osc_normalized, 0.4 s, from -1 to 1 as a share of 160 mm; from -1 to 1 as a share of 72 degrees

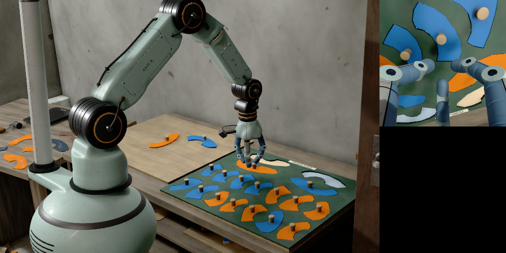R 505 -80 84, 1 -1 -100, 85 53 1, 26, tips 0 -21 146, 18 11 146, -18 11 147. Base. Camera -707 -1081 817, 64 68 -36, 71 -70 -6

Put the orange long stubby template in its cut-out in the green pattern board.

[0.076, 0.598, -0.004, 0.004, -0.001, -0.161, 0.63, 0.000, 0.000, 0.000, 0.000, 0.000, 0.000, 0.000, 0.000, 0.000, 0.000, 0.000, 0.000]
